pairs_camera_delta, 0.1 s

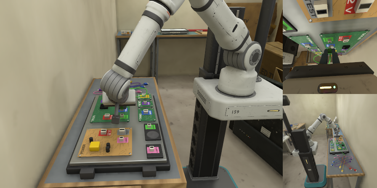R -77 47 806, -1 34 94, -100 4 -2, 13. Base. Camera 468, -1 -91 -41

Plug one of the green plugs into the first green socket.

position x=+0 y=+8 z=+3 rotation rx=-0.1 ry=+0.0 rz=+0.1 grip=-13 | base forward=+0 left=+0 turn_left=+0.0
